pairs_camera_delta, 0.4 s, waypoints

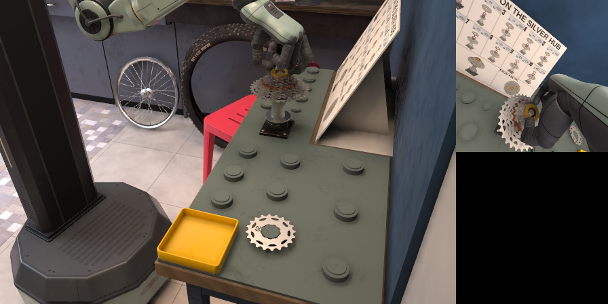R 115 -173 917, 2 82 57, 89 25 -39, 19, tips 22 30 129, 23 82 131, 8 54 76, -13 51 67. Camera 530, -3 -82 -57

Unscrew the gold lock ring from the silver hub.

position x=+1 y=+1 z=+1 rotation rx=-1.0 ry=-27.2 rz=-19.3 grip=-15 thumb thumb_x=+2 thumb_y=+17 thumb_z=-6 index index_x=+3 index_y=-17 index_z=-8 middle middle_x=+0 middle_y=+0 middle_z=+0 ring ring_x=+0 ring_y=+0 ring_z=+0
